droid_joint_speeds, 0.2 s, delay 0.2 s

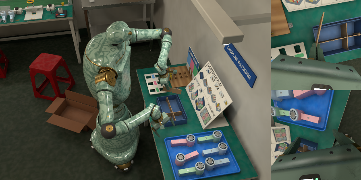R joints 38 67 -44 123 77 -86 -56, 459 -315 123, 42 7 -91, -69 -63 -36, 110. L joints 97 24 -109 118 -144 89 72, 430 65 126, 31 -2 -95, -4 -100 1, 2. Torso joints 331. Base. Camera 497 -1319 1489, -16 69 -71, 98 20 -2

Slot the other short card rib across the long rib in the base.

[0.00, 0.00, 0.00, 0.00, 0.00, 0.00, 0.00, 0.00, -0.12, -0.65, 0.14, -0.61, 0.07, 0.40, 0.47, 1.00, 0.001, 0.000, 0.000, 0.00]
